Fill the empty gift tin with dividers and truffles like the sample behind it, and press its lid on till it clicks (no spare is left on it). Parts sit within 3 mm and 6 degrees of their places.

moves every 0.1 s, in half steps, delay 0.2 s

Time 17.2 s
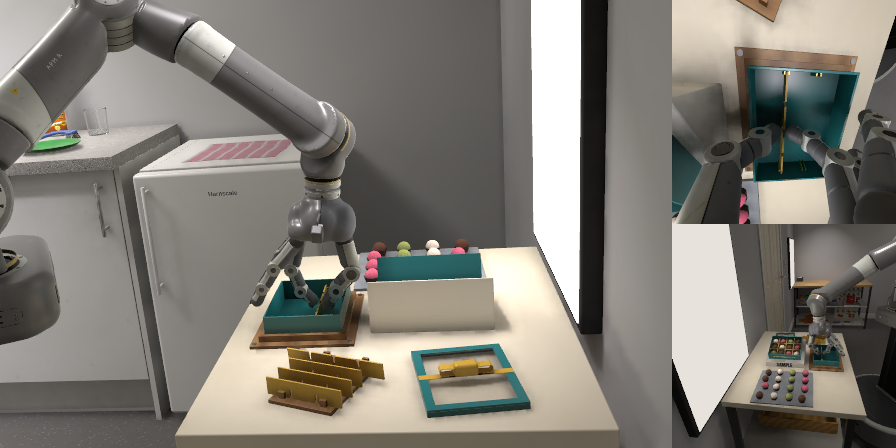C516 R482617543489599502401489511006t500484676i530606671m500514678r470606671e408494557

R504462462500482500500i500508493r500508493
R507468442500468500500i500504496r500504496e509466458
R509480429500456500500i500502498r500502498e516468452
R509490423498448499500i500503497r500503497
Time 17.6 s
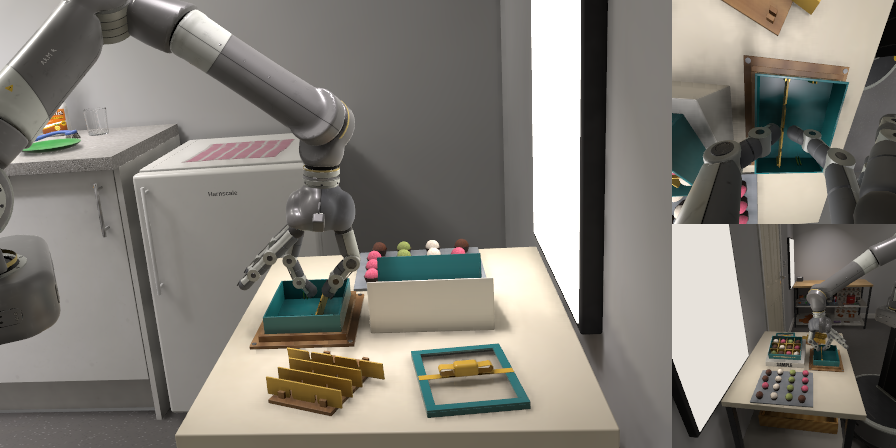C516 R483610539490599501401489504007t500484676i530623659m500514678r470623659e407490553

R508496425499444497500i500503497r500503497
R507498428501444498500i500505496r500505496
R507500428500444500500
R509502429500444500500i500505496r500505496
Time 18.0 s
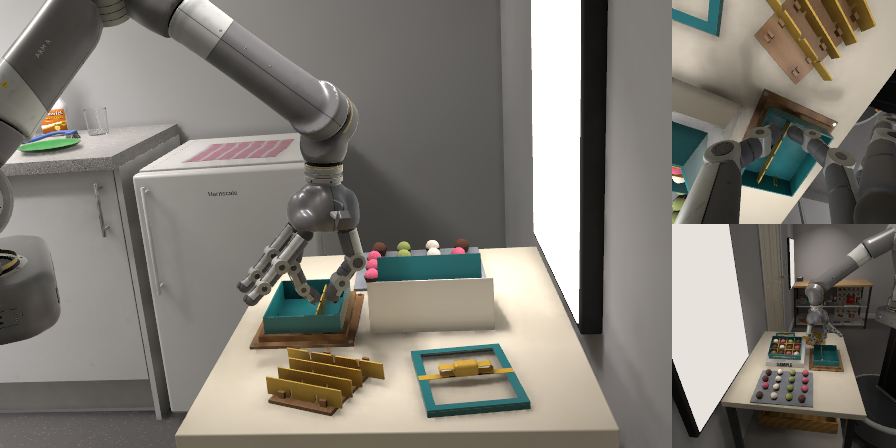C516 R485607522491600497406491466007t500484676i530620661m500514678r470620661e411483543

R508502426501444498500i500504496r500504496
R508506426501448498500i500502498r500502498
R507514433501456498500
R506520448501466498500
